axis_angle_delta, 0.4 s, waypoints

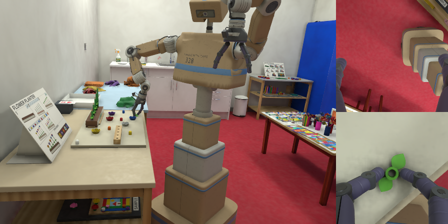R 144 -481 33, 3 -34 -94, -100 -10 1, 22, tips 0 -19 146, 0 19 147. L 416 380 475, 0 0 -100, 0 -100 0, 126, tips 0 75 146, 0 -74 147. Base. Camera 1336 860 562, -73 -63 -27, -67 74 5

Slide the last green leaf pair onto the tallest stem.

right position: -0.1 0.0 0.0; rotation: 0.75 0.66 -0.07 0.1; gripper: 0.0; thumb: 0.0 0.7 0.0; index: 0.0 -0.6 0.0
left position: 0.0 0.0 0.0; rotation: 0.88 -0.48 0.02 0.1
